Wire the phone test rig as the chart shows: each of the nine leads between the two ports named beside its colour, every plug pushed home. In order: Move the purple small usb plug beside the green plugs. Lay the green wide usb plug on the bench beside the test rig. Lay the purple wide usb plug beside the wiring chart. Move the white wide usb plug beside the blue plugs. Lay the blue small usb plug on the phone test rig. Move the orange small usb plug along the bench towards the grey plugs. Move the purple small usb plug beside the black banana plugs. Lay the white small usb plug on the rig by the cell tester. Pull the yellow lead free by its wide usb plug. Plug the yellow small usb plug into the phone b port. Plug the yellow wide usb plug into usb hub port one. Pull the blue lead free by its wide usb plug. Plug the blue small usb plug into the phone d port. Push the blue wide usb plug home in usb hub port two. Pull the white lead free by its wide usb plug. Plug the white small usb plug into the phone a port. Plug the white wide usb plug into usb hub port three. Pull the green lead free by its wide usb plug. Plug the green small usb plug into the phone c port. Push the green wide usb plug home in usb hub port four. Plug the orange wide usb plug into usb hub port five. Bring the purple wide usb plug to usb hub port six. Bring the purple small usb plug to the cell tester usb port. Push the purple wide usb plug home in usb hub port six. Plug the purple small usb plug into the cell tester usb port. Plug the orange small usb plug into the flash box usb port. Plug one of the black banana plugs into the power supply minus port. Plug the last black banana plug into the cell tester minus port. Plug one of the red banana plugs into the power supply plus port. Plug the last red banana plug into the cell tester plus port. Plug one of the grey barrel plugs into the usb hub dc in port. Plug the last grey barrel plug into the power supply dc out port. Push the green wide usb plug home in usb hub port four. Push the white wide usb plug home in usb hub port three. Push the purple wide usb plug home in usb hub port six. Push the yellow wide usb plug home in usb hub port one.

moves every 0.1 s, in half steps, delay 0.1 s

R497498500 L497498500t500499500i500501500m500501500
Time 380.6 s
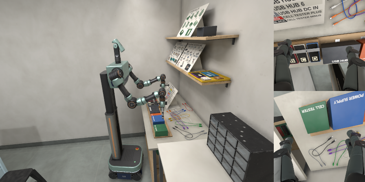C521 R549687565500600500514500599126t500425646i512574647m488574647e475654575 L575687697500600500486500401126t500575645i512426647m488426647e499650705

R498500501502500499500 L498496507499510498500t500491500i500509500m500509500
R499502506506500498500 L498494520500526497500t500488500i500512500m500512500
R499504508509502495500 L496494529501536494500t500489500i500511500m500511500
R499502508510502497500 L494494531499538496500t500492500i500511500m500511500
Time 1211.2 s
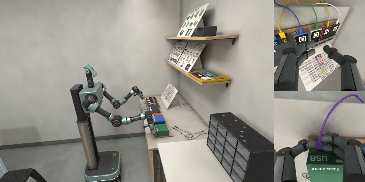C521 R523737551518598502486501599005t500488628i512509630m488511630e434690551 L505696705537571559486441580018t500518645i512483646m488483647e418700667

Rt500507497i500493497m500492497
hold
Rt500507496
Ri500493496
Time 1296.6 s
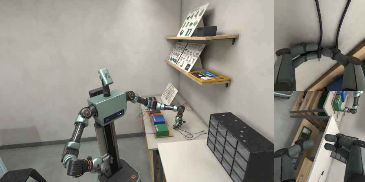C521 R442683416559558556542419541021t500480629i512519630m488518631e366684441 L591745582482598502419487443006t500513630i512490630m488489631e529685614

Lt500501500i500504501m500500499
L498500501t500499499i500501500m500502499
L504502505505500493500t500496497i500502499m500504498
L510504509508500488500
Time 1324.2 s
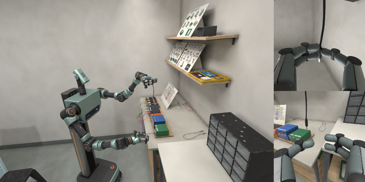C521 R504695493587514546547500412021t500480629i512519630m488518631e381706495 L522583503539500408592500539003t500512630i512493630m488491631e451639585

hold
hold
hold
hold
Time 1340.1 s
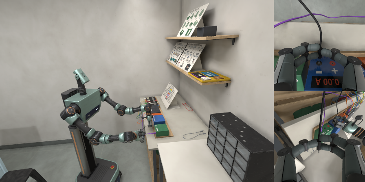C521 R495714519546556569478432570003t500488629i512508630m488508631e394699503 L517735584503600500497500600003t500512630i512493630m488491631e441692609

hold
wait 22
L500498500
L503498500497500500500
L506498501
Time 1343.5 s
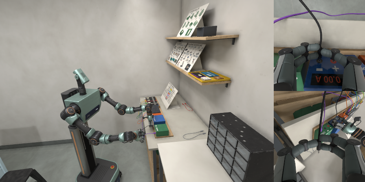C521 R495714518546556569478432570003t500488629i512508630m488508631e394699503 L519735584503600499497501600003t500512630i512493630m488491631e443690610

L511496501
hold
L504496502
hold
hold
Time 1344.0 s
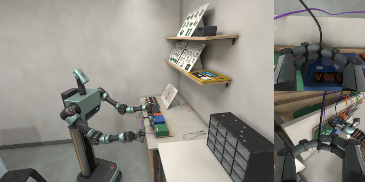C521 R495714518546556569478432570003t500488629i512508630m488508631e394699503 L521735584503600499497501600003t500512630i512493630m488491631e444689609

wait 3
L508494501
L515494503
L517494502
L517496502
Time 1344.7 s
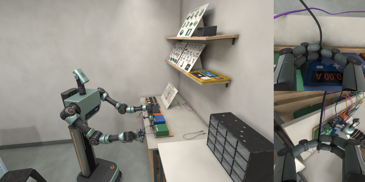C521 R495714518546556569478432570003t500488629i512508630m488508631e394699503 L521735584502600499498501600003t500512630i512493630m488491631e445688609

L517496502
Lt500487492i500509495m500511494
hold
L510494502
hold
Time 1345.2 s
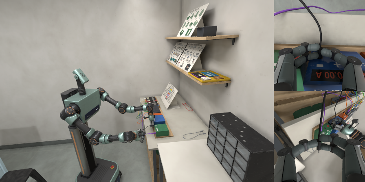C521 R495714518546556569478432570003t500488629i512508630m488508631e394699503 L522735584502600499498501600003t500512630i512492631m488491632e446686609

hold
L501496502
L493496501
L493498501
L493498501t500489493i500508495m500510494
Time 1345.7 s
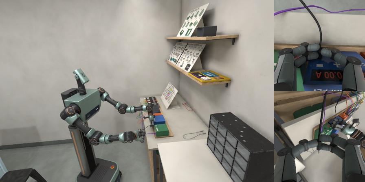C521 R496714518546556569478432570003t500488629i512508630m488508631e394699503 L522735584504600499497501600003t500512630i512492631m488491632e445688609

hold
Lt500488492i500509495m500511493
hold
hold
R496496501497500497500 Lt500490494i500507496m500509495
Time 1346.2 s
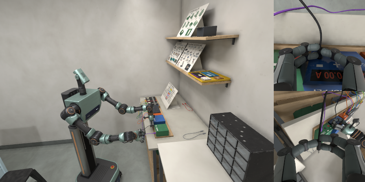C521 R495714518546556569478432570003t500488629i512508630m488508631e394699503 L522735584503600499497501600003t500512630i512492631m488491632e445688609

R494494502498498494500 L497498500t500497498i500502499m500503499
R493492504496498493500 L497496500t500501500i500499500m500499500
R495492504496498493500 L497492500t500502500i500498500m500498500
R497492503494496492500 L497486500t500504500i500496500m500496500
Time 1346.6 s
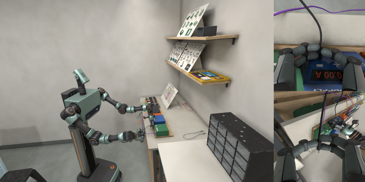C521 R495713519548555568475435571003t500488629i512508630m488508631e393700503 L522735584503600499497501600004t500513630i512492631m488490632e445688609

R497494503494496492500 L498476501499500498500t500505500i500494500m500494500
R494494502495498494500 L498466501t500505499i500492500m500492499
R493494504496498493500 L494456502m500495499
R493492504496498493500 L490442501
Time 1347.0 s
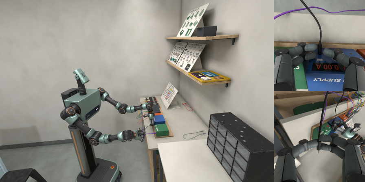C521 R494712519549556567470439573003t500488629i512508630m488508631e392700505 L522729584504600499498502600016t500518630i512485631m488484631e445687609

R494492502495498491500 L486432499
R497492503494498492500 L497424487495500494500
R495492504495496494500 L511420475491498486500
R494492502495496494500 L526418465486498480500
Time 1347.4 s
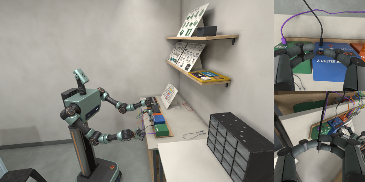C521 R494711520551555566465443575003t500488629i512508630m488508631e391702506 L522715583507600496497504600019t500519629i512483631m488483631e446686609

R494494502496498493500 L535418461482498476500
R494492502495498491500 L546428467481500474500
R494492502495498494500 L547448479484504474500
R496494501497498497500 L532470492489504483500
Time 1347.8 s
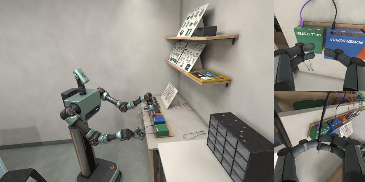C521 R493710520553555565461448576003t500488629i512508630m488508631e390703507 L531700575524596485498516599019t500519629i512483631m488483631e449681607

R497496503 L512488498
hold
hold
hold
hold
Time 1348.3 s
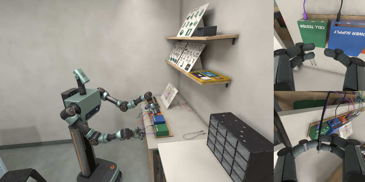C521 R493709521553555565460449576003t500488629i512508630m488508631e390703507 L534698575528594481501520598019t500519629i512483631m488483631e450679608

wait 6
B500501502
B499505510
B498512522
L497498505 B497520537
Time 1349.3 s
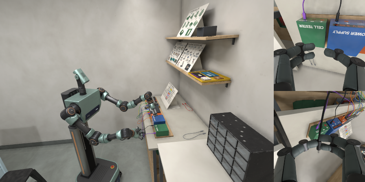C521 R493709522552554566459448575003t500488629i512508630m488508631e391703508 L534697577529594482500519598019t500519629i512483631m488483631e450680610

B497526548
B495531560
R499498506 B494535567
B493538573
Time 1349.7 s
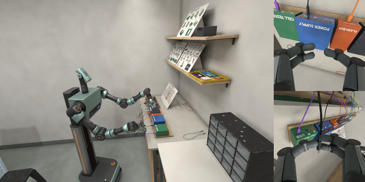C521 R502710553543555572449448569003t500488629i512508630m488508631e402703525 L534698612531594485487519597019t500519629i512483631m488483631e446680633

B493539576
B493540578
B493540577
B494537570
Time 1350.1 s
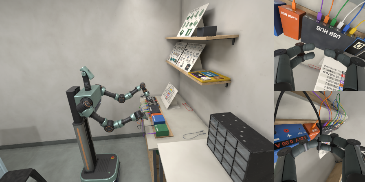C521 R505709605526555580435448556003t500488629i512508630m488508631e414703556 L524698670533594493465519592019t500519629i512483631m488483631e434680671

B494534565
B495529557
B496522544
B498516532
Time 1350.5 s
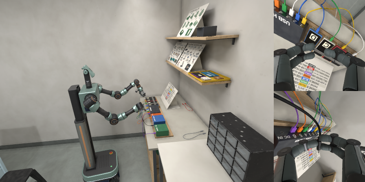C521 R499710650510555583426449543003t500488629i512508630m488508631e419703584 L505698718534594498449520584019t500519629i512483631m488483631e416680701

B499509518
hold
hold
hold
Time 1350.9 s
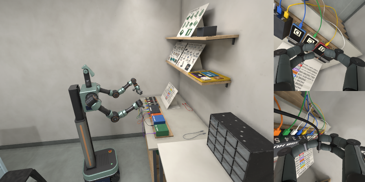C521 R495710664505555583423449539003t500488629i512508630m488508631e420703593 L497698731534594501444520580019t500519629i512483631m488483631e410680709

hold
hold
hold
hold
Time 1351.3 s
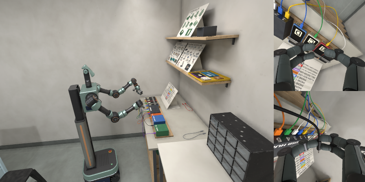C521 R496709663505555584423449539003t500488629i512508630m488508631e420703592 L497698731534594501444520580019t500519629i512483631m488483631e410680709

hold
hold
hold
hold
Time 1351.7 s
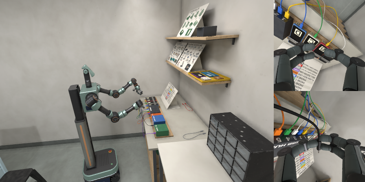C521 R496709663505555584423449539003t500488629i512508630m488508631e420703592 L497698731534594501444520580019t500519629i512483631m488483631e410680709

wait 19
R505504465487506503500
R512512430474512506500
R518514412468516506500
R520512411468516506500
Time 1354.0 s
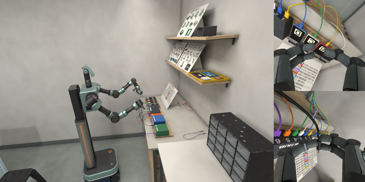C521 R497711656508562578426451546003t500488629i512508630m488508631e421703590 L497698731534594501444520580019t500519629i512483631m488483631e410680709

R521512410468518506500
R521510410469520503500
R518510409469520503500
R518508407469518503500
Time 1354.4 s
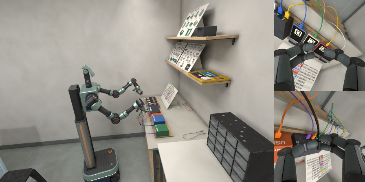C521 R502714637514578561435461565003t500488629i512508630m488508631e424703583 L497698731534594501444520580019t500519629i512483631m488483631e410680709

R520508405469520503500
R517508405470520502500
R516506403471522503500
R515506402471522503500
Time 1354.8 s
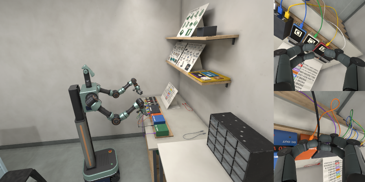C521 R506717617520590539446476581003t500488629i512508630m488508631e426701577 L497698731534594501444520580019t500519629i512483631m488483631e410680709

R512508404471522503500
R510508403469522503500
R507508403470522504500
R505510402471522503500
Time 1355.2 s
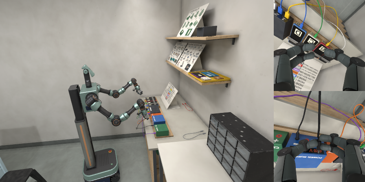C521 R510719596522596516460493592003t500488629i512508630m488508631e428700570 L497698731534594501444520580019t500519629i512483631m488483631e410680709

R500514403471522503500
R497516406470522504500
R496520404470522504500
R494524411473520505500
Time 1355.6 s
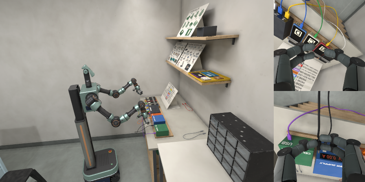C521 R510722575520598492476513596003t500488629i512508630m488508631e428700564 L497697731534594501444520580019t500519629i512483631m488483631e410680709

R496534436480516504500
R503542466488508502500
R509550490
R512546498
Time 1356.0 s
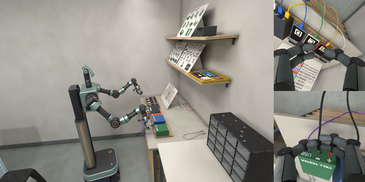C521 R510729561516596477486526596003t500488629i512508630m488508631e427700560 L497697730534594501444520580019t500519629i512483631m488483631e410680709

R507530502
hold
hold
hold
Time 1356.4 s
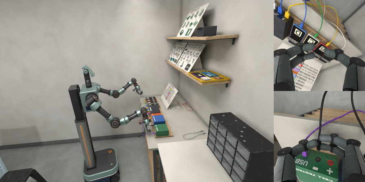C521 R512736560516596476486526595003t500488629i512508630m488508631e427701562 L498698731534594501444520580019t500519629i512483631m488483631e410680709

hold
hold
R500496500
hold
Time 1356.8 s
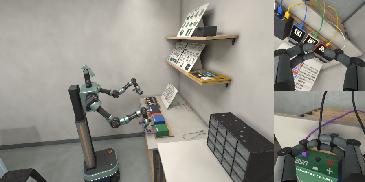C521 R512736560516596476486526595003t500488629i512508630m488508631e427701561 L497698731534594501444520580019t500519629i512483631m488483631e410680709

hold
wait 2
R508496501500502500500
R517496502
R524496501
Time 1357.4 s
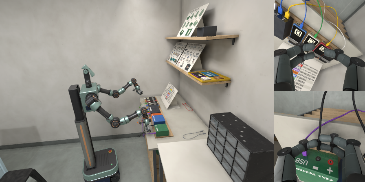C521 R513736560516596476486526595003t500488629i512508630m488508631e428700562 L497697730534594501444520580019t500519629i512483631m488483631e410680709

R521496501498500501500
R513496500
hold
hold
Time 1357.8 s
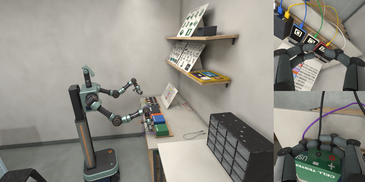C521 R518736561515596475486527595003t500488629i512508630m488508631e432696564 L498698731534594501444520580019t500519629i512483631m488483631e410680709

hold
hold
hold
R501498502502500499500
R506498501
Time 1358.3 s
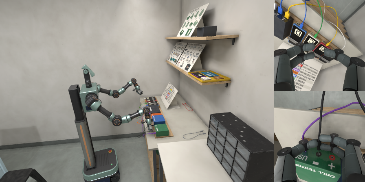C521 R518736561515596475486527595003t500488629i512508630m488508631e432696564 L497698731534594501444520580019t500519629i512483631m488483631e410680709

R507496499
R506496501
R503500500
R501500502
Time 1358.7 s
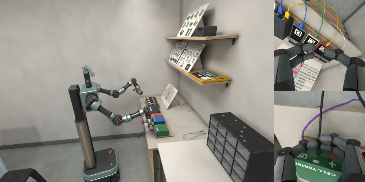C521 R520736561515596476486526596003t500488629i512508630m488508631e433695564 L497698731534594501444520580019t500519629i512483631m488483631e410680709

R501496502
R501494502
R506496501
R508498501
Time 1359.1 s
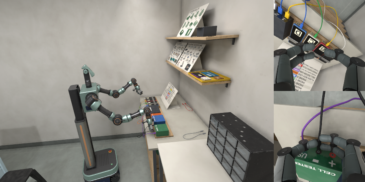C521 R520736561515596476486526596003t500488629i512508630m488508631e433695565 L497697731534594501444520580019t500519629i512483631m488483631e410680709

R510496499
R511496501
hold
hold
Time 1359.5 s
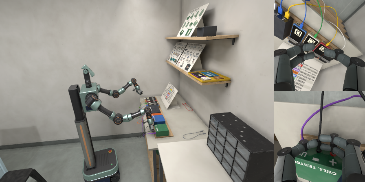C521 R522736561515596476486526596003t500488629i512508630m488508631e435693565 L497697731534594501444520580019t500519629i512483631m488483631e410680709

hold
hold
R508494501
R516494500
R517496502
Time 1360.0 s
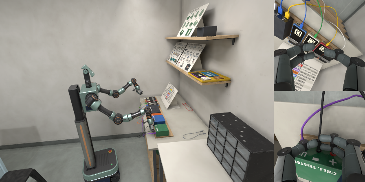C521 R522736561515596476486526596003t500489629i512508630m488509631e435693566 L497697731534594501444520580019t500519629i512483631m488483631e410680709

R517498502
R514498501
R511496501
R508494501
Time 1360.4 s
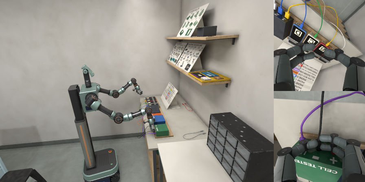C521 R523736561515596476486526596003t500489629i512508630m488509631e437691566 L497697731534594501444520580019t500519629i512483631m488483631e410680709

hold
hold
hold
R500496500
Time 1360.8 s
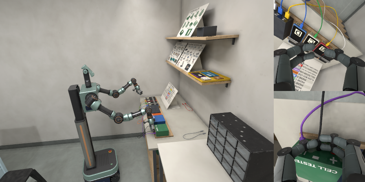C521 R523736561515596476486526596003t500489629i512508630m488509631e437691566 L497697731534594501444520580019t500519629i512483631m488483631e410680709

R493496501
R493498501
hold
hold
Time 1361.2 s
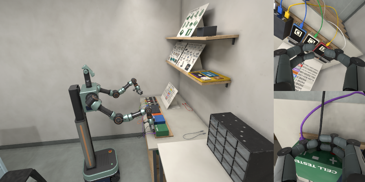C521 R523736561515596476486526596003t500488629i512508630m488508631e436692566 L498698731534594501444520580019t500519629i512483631m488483631e410680709

R497496500 L484500516496500495500t500503501i500496500m500497500
R498496501t500507495i500495496m500494496 L474502532494500492500t500512502i500488500m500488500
R498494504500500497500t500499499i500503499m500503499 L469504541492498491500t500517505i500482505m500482505
R498490504t500493501i500509500m500508500 L469502541493498488500t500514504
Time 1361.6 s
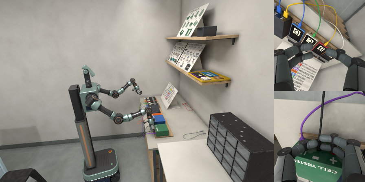C521 R523736561515596476486526596003t500488629i512509630m488509631e436692566 L495698735537593499444524580032t500526631i512476631m488476631e407682712

R495478504t500493501i500509500m500509500 L470500538493498488500
R492468506t500494500i500507501 L470498538495498488500
R491458508t500498500 L471498537497498487500
R488450507i500501500 L468500537498498488500
